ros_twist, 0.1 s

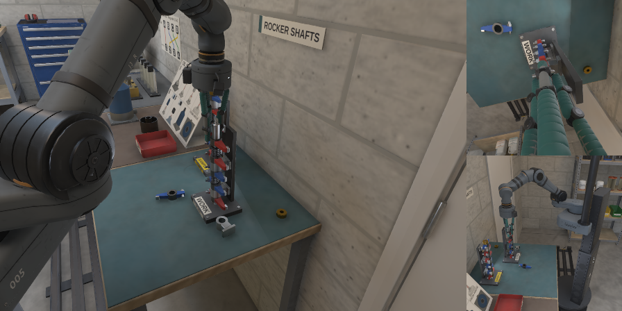R 357 479 239, 0 0 -100, 52 86 0, 24. Base. Camera 428 -250 608, -1 86 -51, 100 3 3

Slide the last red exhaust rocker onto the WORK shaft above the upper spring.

twist: {linear: {x: 0.000, y: -0.001, z: -0.016}, angular: {x: 0.00, y: 0.00, z: 0.00}}
gripper: {position: 0.000}
cmd_vel: {linear: {x: 0.000, y: 0.000}, angular: {z: 0.00}}
